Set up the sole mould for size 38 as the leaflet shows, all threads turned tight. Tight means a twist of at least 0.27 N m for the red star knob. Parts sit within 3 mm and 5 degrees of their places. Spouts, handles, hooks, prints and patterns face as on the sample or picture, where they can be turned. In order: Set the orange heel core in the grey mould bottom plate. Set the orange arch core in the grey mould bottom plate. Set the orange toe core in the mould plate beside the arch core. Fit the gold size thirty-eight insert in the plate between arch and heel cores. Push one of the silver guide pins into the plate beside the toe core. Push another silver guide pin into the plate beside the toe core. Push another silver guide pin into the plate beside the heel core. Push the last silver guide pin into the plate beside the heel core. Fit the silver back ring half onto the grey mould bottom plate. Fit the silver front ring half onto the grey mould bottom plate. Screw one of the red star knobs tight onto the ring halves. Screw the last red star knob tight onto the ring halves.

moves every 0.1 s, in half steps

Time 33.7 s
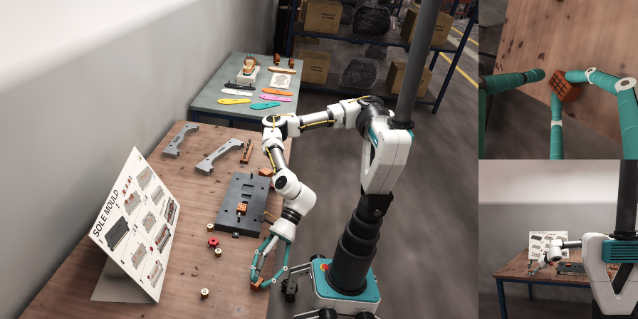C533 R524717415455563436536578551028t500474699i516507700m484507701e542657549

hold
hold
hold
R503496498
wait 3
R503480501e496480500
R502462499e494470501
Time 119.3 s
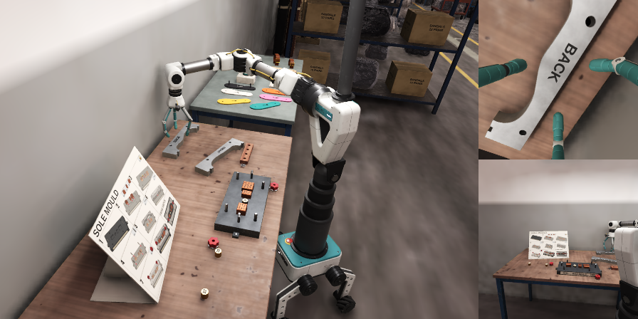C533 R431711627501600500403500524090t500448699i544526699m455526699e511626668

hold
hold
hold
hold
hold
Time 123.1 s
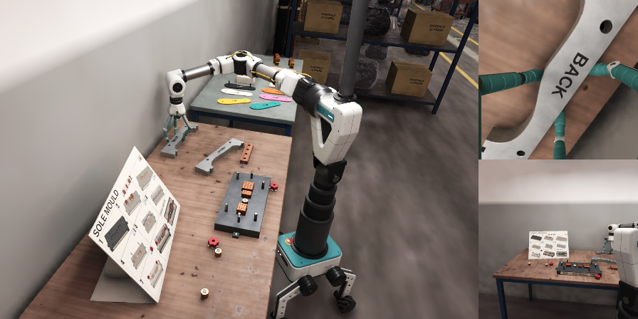C533 R432720627500600501403500525064t500473697i537524700m463524700e510630668

hold
hold
R503494498
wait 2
R503476498
R503458498
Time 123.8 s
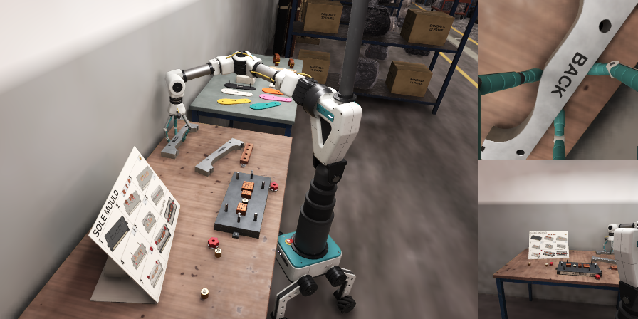C533 R432720627500600501403500525064t500472697i537524700m463523700e510629668

R503436498
R506426494
R515424482
R523434464
R542446435500498500500e499480498
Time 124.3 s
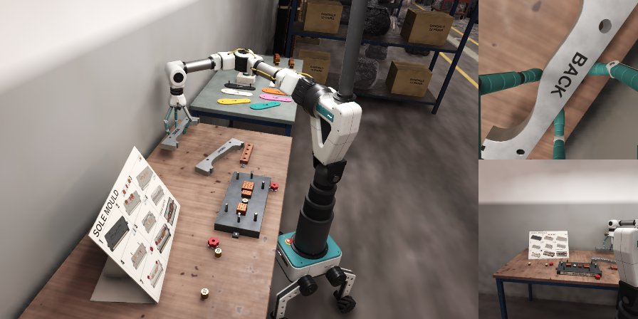C533 R434707623500600500403500525064t500472697i537524700m463523700e512626669

R558456410e497484490
R573466388e489484485
R579472375e483486478
R582474369499498498500e481480474
R584476368e474482466
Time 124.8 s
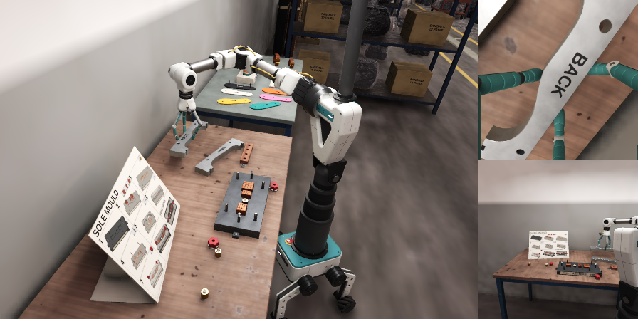C533 R449702599500600500403499523064t500472697i537523700m463523700e510622666

R585478370e470480459
R585480370499498498500e466480452
R585482370e464476444
R585482370500498500500e461476435
R582484369e459474422
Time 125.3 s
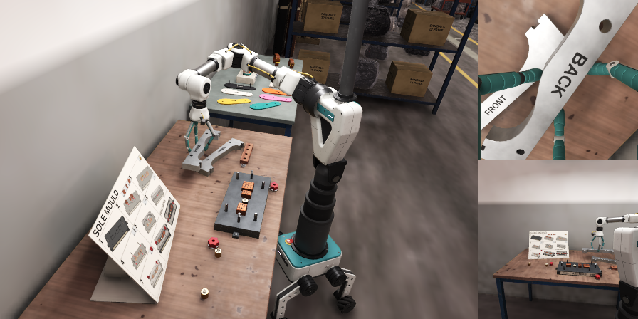C533 R464700575500600500403500522064t500472697i537523700m463523700e502617655

R582482369e460472417
R585482370499498498500e461474410
R585484370e463476406
R585486370e465482396
R583488371500498500500e469482387
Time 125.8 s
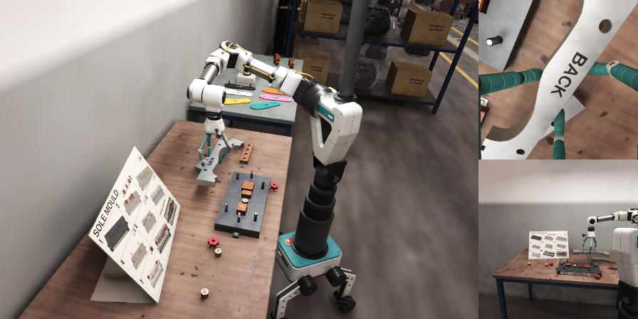C533 R483698544500600501402500521064t500472697i537523700m463523700e494611634

R583486371e475482381
R583486371e481482380
R580488377497498499500e489484382
R574488387e496486387
R562492410
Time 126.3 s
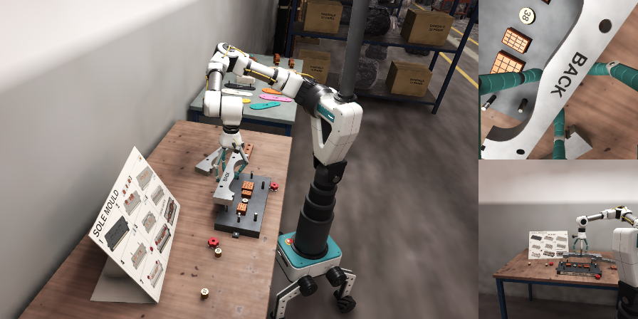C533 R499697518500600500402500520064t500472697i537523700m464523700e490606607

R543490434
R525492463
hold
R505492497500500500500
hold
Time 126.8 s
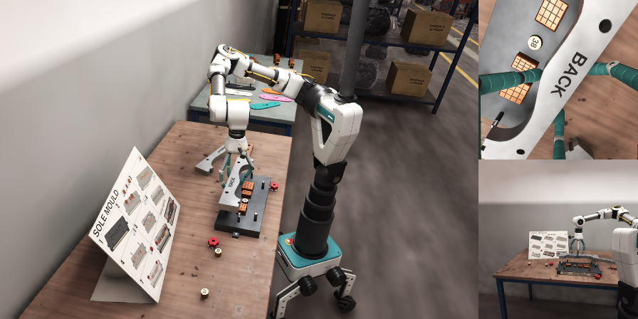C533 R503697512500600500402500520064t500472697i537523700m464523700e490606598

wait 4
R502494499
hold
hold
R504500500
R506506499501498502500
R506512499
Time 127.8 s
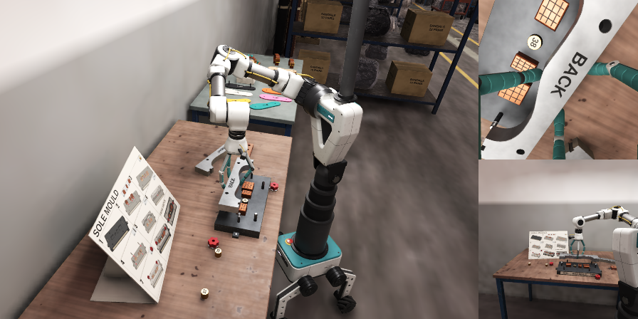C533 R503698512500600500402500520064t500472697i537523700m464523700e490606598

R505512497
R503512498
R503512498
R503512498
R504512500
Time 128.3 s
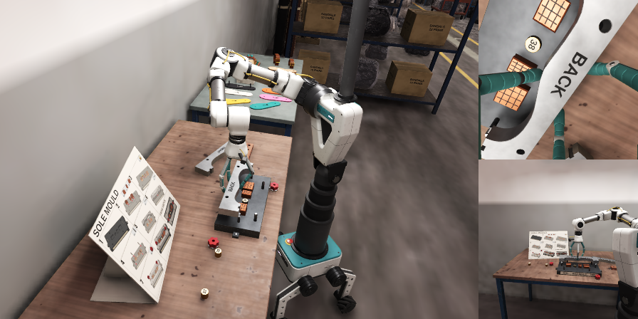C533 R504702512499600500402499519064t500472697i537523700m464523700e489608597

R504512500
R503512501
R502512499
R502512499
R503512498
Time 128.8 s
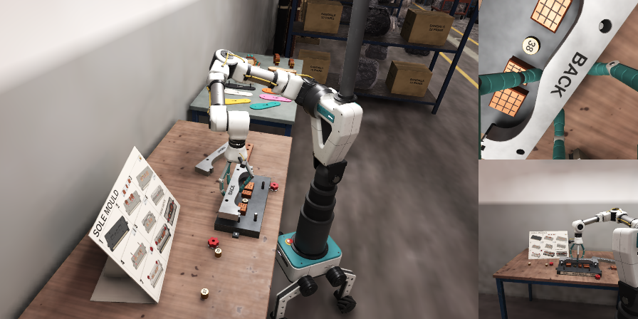C533 R504707512499600500402499519064t500472697i537523700m464523700e489610596

R504512500
R504514500
R503514501
R502512499
R503510498
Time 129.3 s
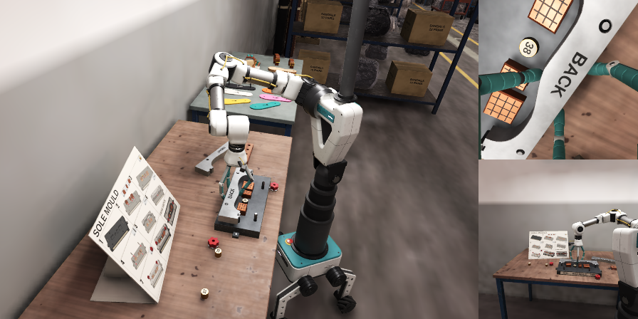C533 R504711512499600500402499519064t500472697i537523700m464523700e488613596

R503504498
hold
hold
R503500501t500522494i500498500m500499500
Rt500508498i500499500
R503500501t500499500i500499500m500499500
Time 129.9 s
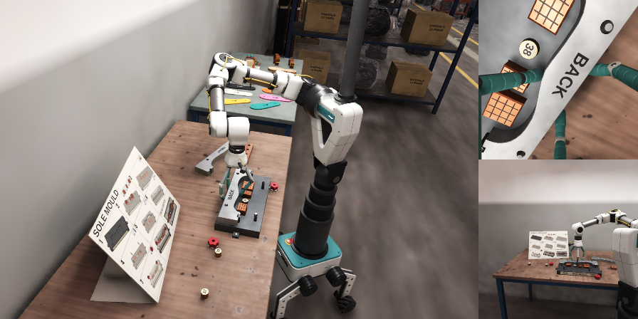C533 R504712512499600500402499519066t500473697i537526700m463526700e488614595

R500500500t500497500i501498500m499498500
Rt500497500i502498500m498499500
Rt500498500i503499500m497500500
Rt500492501i506501500m494501500
Rt500488502i506500500
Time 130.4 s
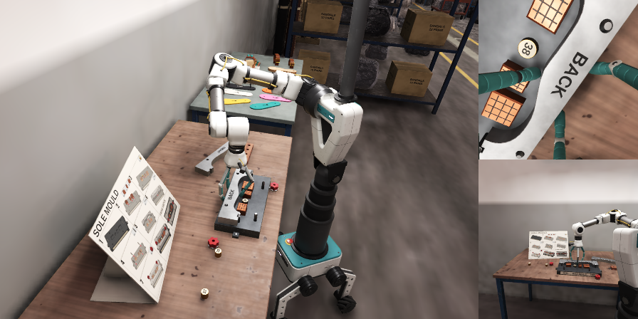C533 R504712512499600500402499519074t500467698i541526700m460526700e488614595

Rt500490501i505500499m497500499
Rt500494501i502499500
R503496498m500499500
R503482498
R503466498i499499500e503478505
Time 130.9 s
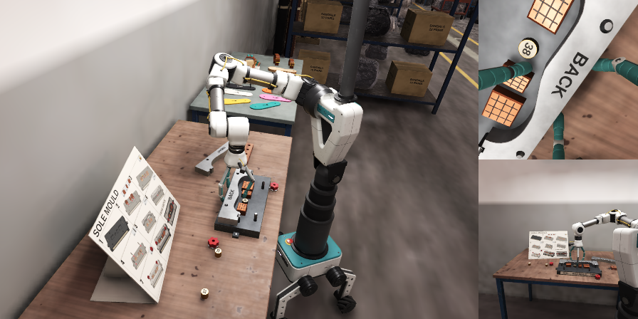C533 R504712512499600500402499519085t500455699i545526700m457526700e488614595

R503452498i499498500
R502446503m501498499
R499452519500502500500
R493462541500504500500i498499500m501499500
R487474574500508500500i497499500m502499500
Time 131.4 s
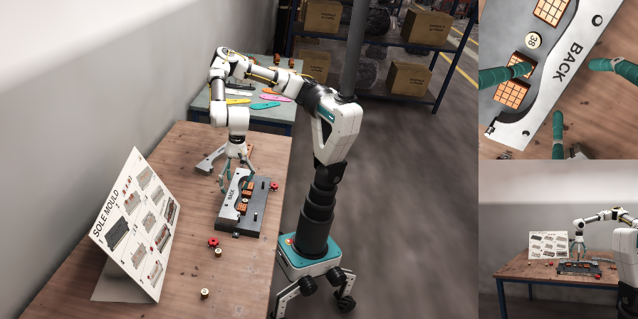C533 R503702515499600500402499520083t500455699i544525700m458524699e489608600

R479484606500512500500i496499500m503499500
R474492634500516500500i496498500m503499500e514502644
R471498649502516499500e524506654
R470502655502518499500e535514661
R469506657502518499500e546526660
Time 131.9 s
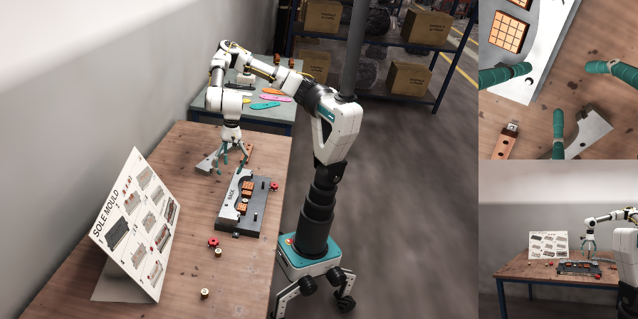C533 R497701542499600500405499530077t500455699i539522700m461523699e493609629

R469510657502518499500e558534665
R471514656502518499500
R471520656502518499500
R470524655502518499500
R471528649503518501500e592558627
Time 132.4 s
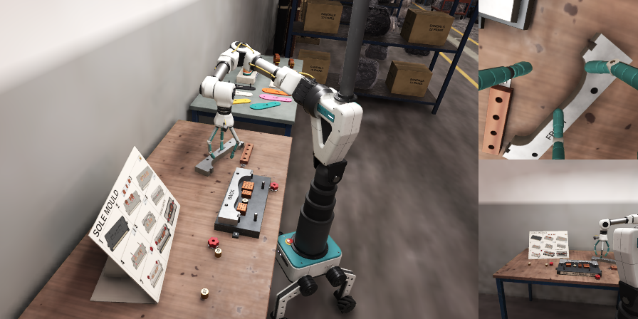C533 R490705575500600499409500542077t500455699i539522700m461523699e507618662

R474528638503516501500e592556611
R481526609501512502500e577548580
R487522579502508499500e556538556
R492514543e531524531
R496506518503502501500e514512513
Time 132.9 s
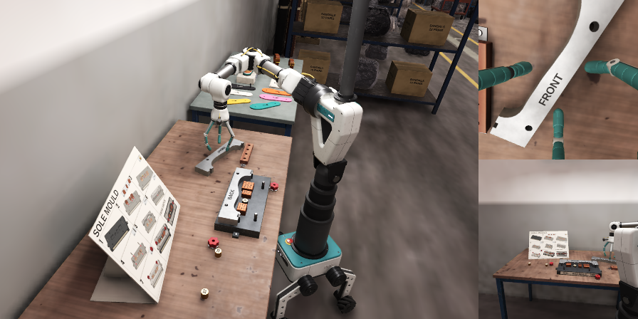C533 R485710598500600499413501550077t500455699i539522700m461523699e522627678

Re506506506
hold
hold
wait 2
R501496497
hold
